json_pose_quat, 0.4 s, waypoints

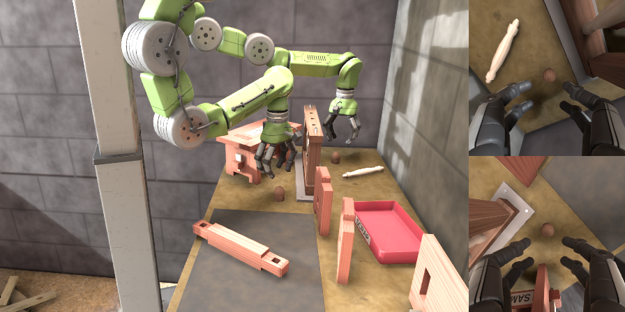R 311 -89 94, 0 1 -100, -92 -40 -1, 49, tips 18 -33 146, 18 32 147, -18 30 146, -18 -30 146. L 627 95 94, 0 0 -100, -64 77 0, 49, tips 18 32 147, 18 -32 147, -18 -30 147, -18 30 147. Base. Camera -31 -977 534, 22 90 -39, 97 -25 -2
{"right": {"position": [0.311, -0.089, 0.094], "rotation": [0.004, -0.836, 0.548, 0.000], "gripper": 0.049, "thumb": [0.018, -0.033, 0.146], "index": [0.018, 0.032, 0.147], "middle": [-0.018, 0.030, 0.146], "ring": [-0.018, -0.030, 0.146]}, "left": {"position": [0.627, 0.095, 0.094], "rotation": [0.002, -0.338, 0.941, -0.001], "gripper": 0.049, "thumb": [0.018, 0.032, 0.147], "index": [0.018, -0.032, 0.147], "middle": [-0.018, -0.030, 0.147], "ring": [-0.018, 0.030, 0.147]}, "base": [0.000, 0.000, 0.000]}

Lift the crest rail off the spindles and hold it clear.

{"right": {"position": [0.326, -0.079, 0.189], "rotation": [0.009, -0.731, 0.682, -0.004], "thumb": [0.018, -0.033, 0.147], "index": [0.018, 0.033, 0.147], "middle": [-0.018, 0.032, 0.147], "ring": [-0.018, -0.032, 0.147]}, "left": {"position": [0.624, 0.093, 0.188], "rotation": [-0.001, -0.436, 0.900, 0.001], "index": [0.018, -0.033, 0.147], "middle": [-0.018, -0.031, 0.147], "ring": [-0.018, 0.031, 0.147]}}
